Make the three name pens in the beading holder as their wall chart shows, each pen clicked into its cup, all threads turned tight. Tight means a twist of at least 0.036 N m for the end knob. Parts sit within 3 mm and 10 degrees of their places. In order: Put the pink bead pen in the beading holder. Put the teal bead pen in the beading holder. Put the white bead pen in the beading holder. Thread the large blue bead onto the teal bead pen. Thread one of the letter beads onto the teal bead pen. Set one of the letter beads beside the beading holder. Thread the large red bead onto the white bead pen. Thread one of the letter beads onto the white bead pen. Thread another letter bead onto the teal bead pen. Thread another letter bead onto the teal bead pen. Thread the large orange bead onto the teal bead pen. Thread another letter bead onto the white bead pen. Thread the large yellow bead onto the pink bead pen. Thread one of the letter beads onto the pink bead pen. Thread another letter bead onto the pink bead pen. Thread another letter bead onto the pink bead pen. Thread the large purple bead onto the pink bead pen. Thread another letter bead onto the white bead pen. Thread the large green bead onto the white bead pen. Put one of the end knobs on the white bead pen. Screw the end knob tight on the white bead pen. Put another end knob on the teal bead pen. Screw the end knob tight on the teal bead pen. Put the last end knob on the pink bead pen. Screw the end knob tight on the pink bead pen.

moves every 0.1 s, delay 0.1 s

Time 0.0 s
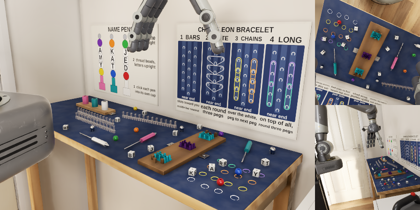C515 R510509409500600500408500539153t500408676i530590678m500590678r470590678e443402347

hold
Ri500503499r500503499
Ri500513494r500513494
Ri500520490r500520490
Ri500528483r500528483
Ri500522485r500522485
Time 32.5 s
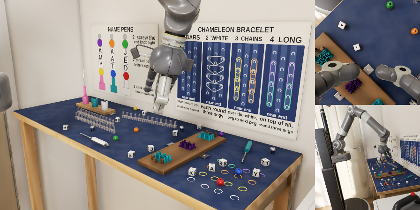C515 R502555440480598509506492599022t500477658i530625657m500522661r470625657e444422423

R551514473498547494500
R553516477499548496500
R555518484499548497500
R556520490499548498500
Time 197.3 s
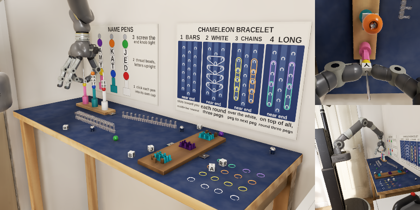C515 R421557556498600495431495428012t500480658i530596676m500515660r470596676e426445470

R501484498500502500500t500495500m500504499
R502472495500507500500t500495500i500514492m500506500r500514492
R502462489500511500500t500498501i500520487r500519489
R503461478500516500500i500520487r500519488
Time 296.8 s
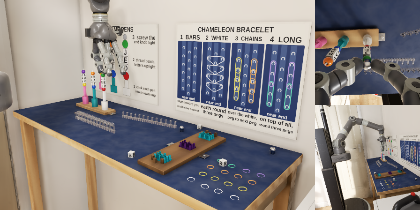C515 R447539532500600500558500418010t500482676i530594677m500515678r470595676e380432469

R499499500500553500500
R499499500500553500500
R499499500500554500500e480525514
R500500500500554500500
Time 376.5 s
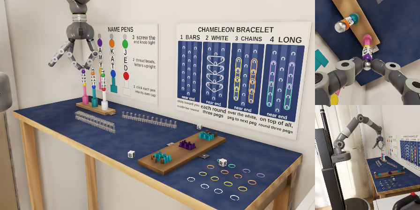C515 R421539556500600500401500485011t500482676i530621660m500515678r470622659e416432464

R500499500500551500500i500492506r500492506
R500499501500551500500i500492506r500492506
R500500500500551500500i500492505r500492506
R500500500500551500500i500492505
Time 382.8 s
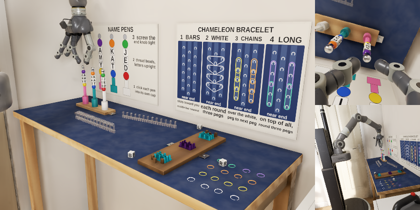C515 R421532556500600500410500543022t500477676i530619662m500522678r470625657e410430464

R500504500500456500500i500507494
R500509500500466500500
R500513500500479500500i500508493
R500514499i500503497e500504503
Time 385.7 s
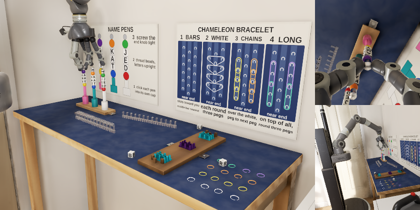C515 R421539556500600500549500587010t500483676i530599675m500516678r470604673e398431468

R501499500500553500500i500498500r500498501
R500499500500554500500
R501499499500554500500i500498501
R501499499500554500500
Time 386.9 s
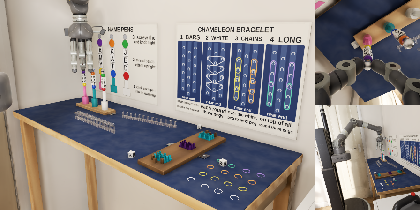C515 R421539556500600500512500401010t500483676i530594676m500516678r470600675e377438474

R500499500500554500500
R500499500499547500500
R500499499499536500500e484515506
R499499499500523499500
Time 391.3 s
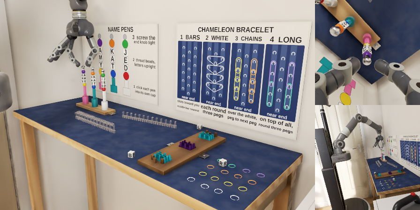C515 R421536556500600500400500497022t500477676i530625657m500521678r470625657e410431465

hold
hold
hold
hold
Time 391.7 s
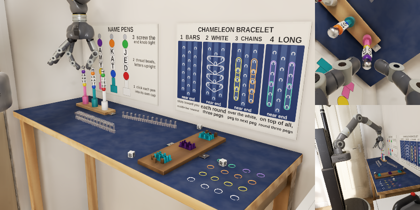C515 R421539556500600500400500497022t500477676i530625657m500521678r470625657e411432465

R500501500t500506500m500495500
R500501500
R500501500t500506500m500495500
Rt500501500m500495500
Rt500502499m500499500
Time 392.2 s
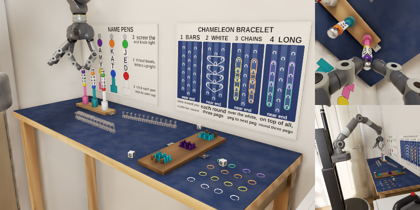C515 R421539556500600500400500497013t500481677i530625657m500517678r470625657e411432465

Rt500504498i500498502m500495498r500498501
Rt500508497i500494505m500492496r500493506
R500500500500502500500t500509496i500493506m500489495r500493506
R500500500500513500500t500509497i500492506r500492506e493499501
R500500500500526500500i500492506r500492506
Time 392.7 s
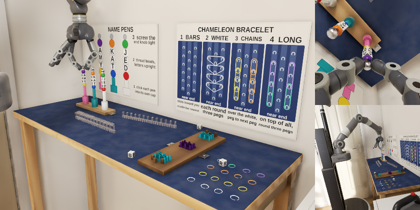C515 R421539556500600500400500501010t500482676i530619661m500515677r470619662e411432466

R499499501500539500500i500492506r500492506
R500499501501549500500i500492505r500492505
R500500500501552500500i500492505r500492505
R500500500500552500500i500492505r500492505
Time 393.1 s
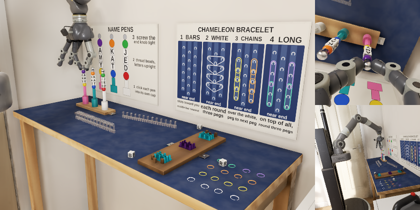C515 R421539556500600501421500561010t500482676i530609668m500515677r470609669e406431466

R500500501500553500500i500492505r500492505
R500500501500553500500i500492505r500492504
R500499500500553500500i500492504r500493503
R501500500500552500500
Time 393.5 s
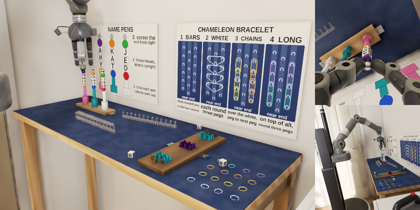C515 R421539556500600500490500599010t500482676i530600674m500515677r470599674e400431468

R501500500500552500500r500497502
R501499500500553500500e483503504
R501500500500553500500
R500500500500552500500
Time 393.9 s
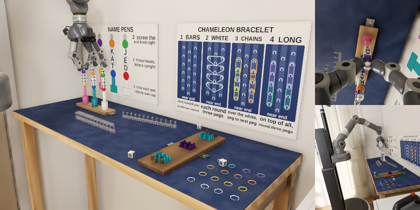C515 R421539556500600500566500575010t500482676i530596676m500515677r470596676e393432469

R501499499500553500500
R501500499500554500500
R500500500500555499500
R500499499500555499500
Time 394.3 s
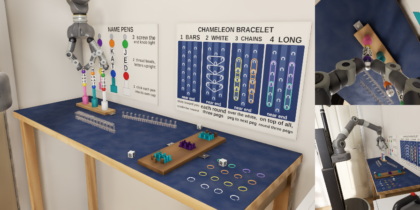C515 R421539556500600500600500502010t500482676i530596676m500515677r470595677e387434471

R500500499500555500500
R500500499500556500500e480510506
R500499499500556500500
R500499500500555500500
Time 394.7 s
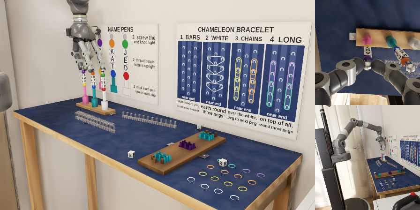C515 R421539556500600500566500425010t500482676i530596676m500516677r470595677e378438473

R500500499500555500500
R500500500500555500500
R500500500500555500500
R500500500499555500500
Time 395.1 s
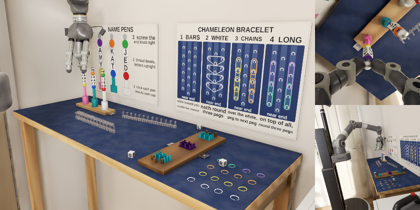C515 R421539556499600500487500401010t500482676i530596676m500515677r470595677e371443476

R500500499499551500500
R500500499500541499500
R501500499500527499500
R501500499500512500500
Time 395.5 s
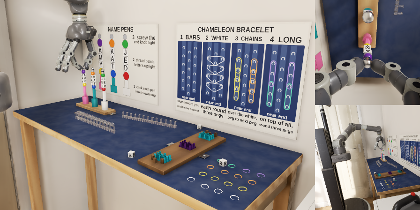C515 R420539556500600500426500432010t500482676i530596676m500515677r470595677e364449478

R502500498
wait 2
Rt500504498i500499500m500495498
R502501498t500501500i500499500m500499500
Rt500499500i500501500m500501500
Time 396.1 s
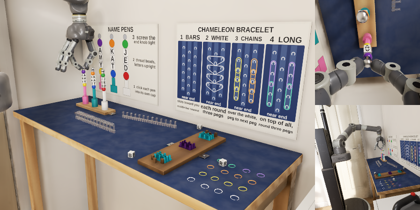C515 R420539556499600501422500437009t500482676i530595676m500515677r470595677e363450478

R501500498t500497500i500501500m500503500
R500492497t500496500m500504500
R498482496t500494500i500506497m500506500r500507496
R490471490t500494500i500517490r500517491
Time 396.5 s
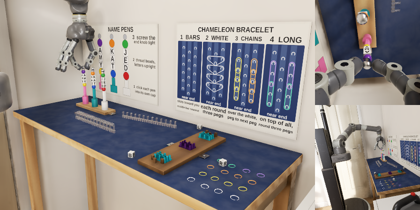C515 R421538556500600500422500437015t500479676i530596676m500518677r470595677e363450478

R481467481t500496500r500522486e482480480
R472473472i500516489m500502501r500519487e467486477
R468485468i500513490r500511491e460493476
R474495474i500511492r500510491e466500482
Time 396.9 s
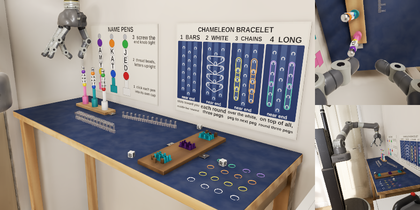C515 R413525548499600501423500437025t500474676i530613666m500523678r470614666e354442469

R484500483r500509492e479502490
R494502491i500504497r500508493
Ri500501499r500505496
Rr500504496
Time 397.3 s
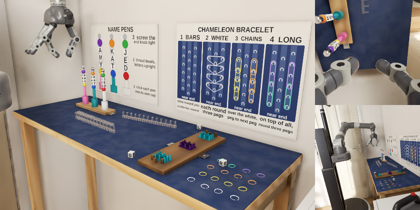C515 R406524540500600501423500437026t500474676i530624658m500524678r470621660e344442463

Rr500501499
Rt500496500m500504500
Rt500488500m500513500
Rt500480500m500520500
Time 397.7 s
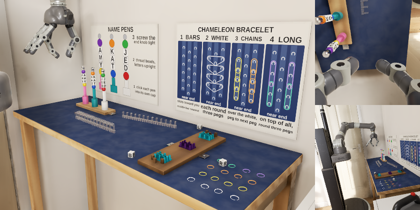C515 R406524539500600500423500437027t500474676i530624657m500524678r470625657e344442463

Rt500474500m500525500
Rt500472499m500527499
Rt500471499m500528499
Rt500471499m500528499
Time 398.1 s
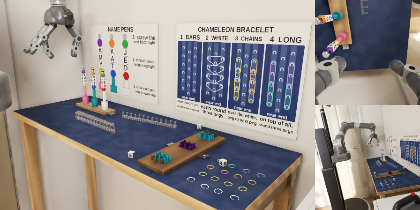C515 R406524539500600500423500437078t500449677i530625657m500550679r470625657e344442463

Rt500470499m500525500
R500500500t500477500m500521500
Rt500487501m500514500
hold
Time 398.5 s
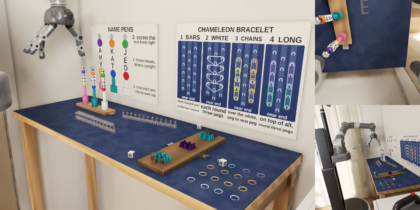C515 R406524539500600500423500437145t500415676i530625657m500583678r470625657e344442463

R501500496500497500500t500497500
R503501488500492500500t500497499
R508505477500483500500t500497499
R516509466500474500500
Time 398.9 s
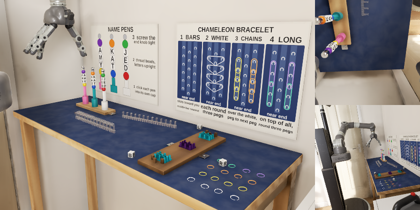C515 R406525537500600500427500432153t500409677i530625657m500590678r470625657e344440462

R524515460499468500500
R529520458497463500500
R534524460495461500500
R537526463493461499500
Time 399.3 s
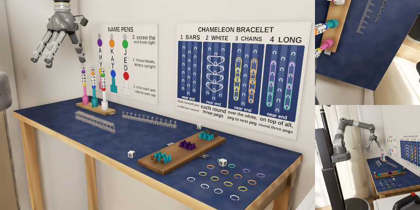C515 R416531521500600499467499406153t500407676i530625657m500590678r470625657e351429455

R538529465492461497500
R537531468491462495500
R537533471492463493500
R536535475493463492500
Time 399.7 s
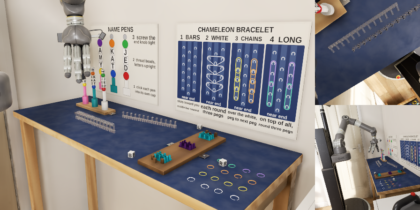C515 R433544505507599489526487404153t500407676i530625657m500590678r470625657e363426458

R530535480494469493500
R522532486497477494500
R514525491499486495500
R506516496500494497500
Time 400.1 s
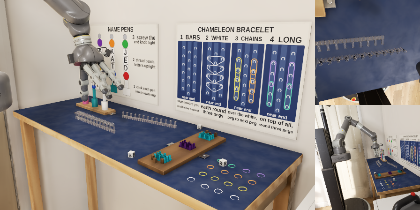C515 R446560497522597487566476429153t500407676i530625657m500590678r470625657e369429463

R502509500
R500504500500500499500
hold
hold
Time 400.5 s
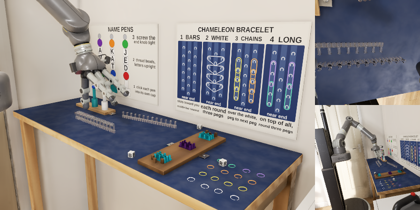C515 R448564496525596488569474433153t500407676i530625657m500590678r470625657e369431465

hold
R501506500
R501512500500500501500
R501515501
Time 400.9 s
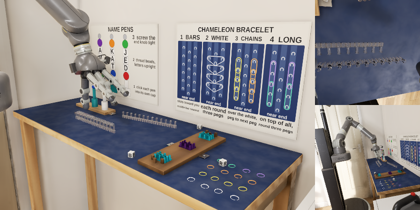C515 R448565495525596488569474433153t500407676i530625657m500590678r470625657e369431466

R500515501
R500511500
R500506500
R500503500
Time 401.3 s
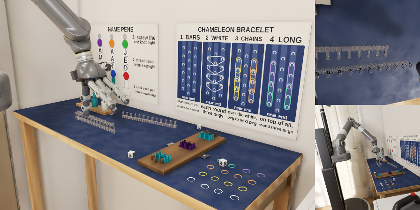C515 R448572496525596488569474433153t500407676i530625657m500590678r470625657e371434469

hold
R501502502500500499500
R503501504501500498500
R505501506501501497500
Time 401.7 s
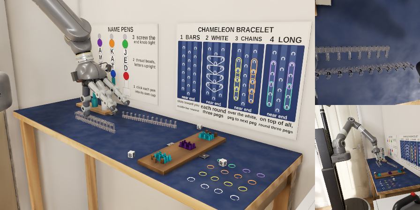C515 R449572496524596490570475433153t500407676i530625657m500590678r470625657e373434469

R506501506501501497500
R506501506501500497500
R507501506501500497500
R507502506502501497500
